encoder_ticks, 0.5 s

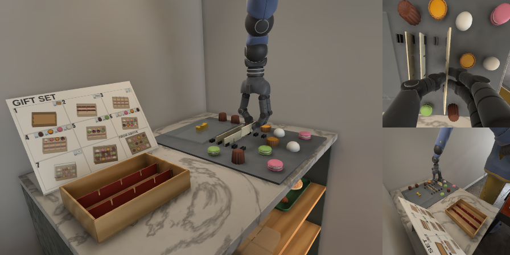R joints 17 135 -110 109 -2 23 -49, -89 -901 950, 1 0 -100, -57 82 -1, 0, tips 0 -10 176, 15 9 178, -15 9 177. Torso joints 727. Base. Camera 308 -107 1225, -18 -94 -30, -98 21 -6
2243,3580,799,3290,2020,2305,1488,0,0,-10,176,15,9,178,-15,9,177,727,0,0,2048

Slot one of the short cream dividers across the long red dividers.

2212,3605,855,3331,2002,2298,1496,0,0,12,163,15,-10,169,-15,-8,169,727,0,0,2048
